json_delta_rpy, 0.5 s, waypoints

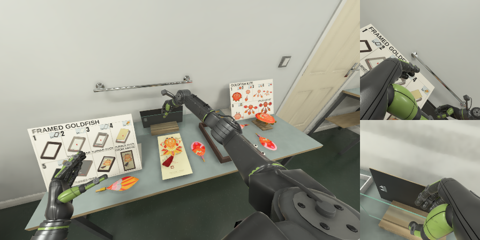R 730 -256 153, 9 46 -89, 98 -22 -1, 32, tips 15 23 124, 21 70 125, 4 71 125, -12 72 122, -28 74 110. L 423 107 255, 47 -88 10, -83 -48 -29, 96, tips 15 12 123, 21 -106 124, 4 -106 125, -13 -107 122, -28 -104 102. Base. Camera 99 -42 603, 70 -37 -60, -47 -88 0

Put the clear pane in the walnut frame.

{"right": {"position": {"x": 0.4, "y": 1.1, "z": -3.1}, "rotation": {"roll": -0.1, "pitch": 0.0, "yaw": -0.1}, "grip": 0.33, "thumb": {"thumb_x": 0.1, "thumb_y": 1.7, "thumb_z": 0.0}, "index": {"index_x": 0.0, "index_y": -1.9, "index_z": 0.0}, "middle": {"middle_x": 0.0, "middle_y": -2.1, "middle_z": 0.0}, "ring": {"ring_x": 0.0, "ring_y": -2.5, "ring_z": 0.0}, "little": {"little_x": 0.0, "little_y": -2.6, "little_z": 0.0}}, "left": {"position": {"x": 0.1, "y": 0.1, "z": -0.1}, "rotation": {"roll": 0.0, "pitch": -0.1, "yaw": 0.0}}, "base": {"forward": -0.2, "left": 0.0, "turn_left": 0.0}}
